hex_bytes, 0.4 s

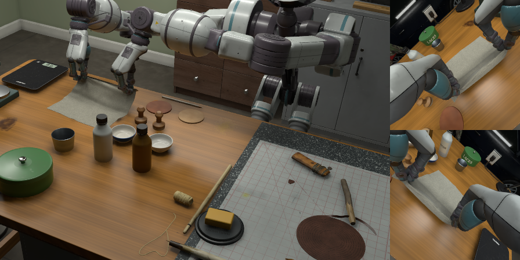R -362 845 1647, 4 98 18, -20 18 -96, 0, tips 16 45 154, 26 58 153, 6 64 154. L -188 844 1571, 11 98 15, 59 -19 79, 0, tips 20 -47 154, 29 -63 155, 6 -62 154. Camera 1840, 3 54 84, 100 -6 0

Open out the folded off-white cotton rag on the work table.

8456FA9A284380180DFFF80080080080080080080080080084F8F49A97AE7FE7FFFFF800800800800800800800800800
